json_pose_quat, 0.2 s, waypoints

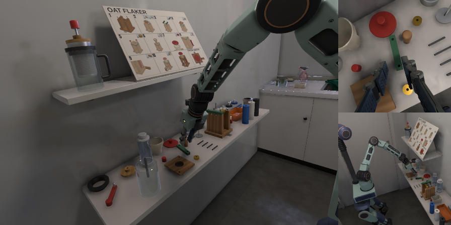R 606 80 85, 46 -11 -88, -23 -97 0, 32. Base. Camera 108 597 480, 71 -62 -33, -68 -73 -11
{"arm": {"position": [0.606, 0.080, 0.085], "rotation": [0.030, 0.964, -0.110, 0.241], "gripper": 0.032}, "base": [0.000, 0.000, 0.000]}

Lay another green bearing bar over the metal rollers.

{"arm": {"position": [0.595, 0.079, 0.080], "rotation": [0.030, 0.964, -0.109, 0.242]}}
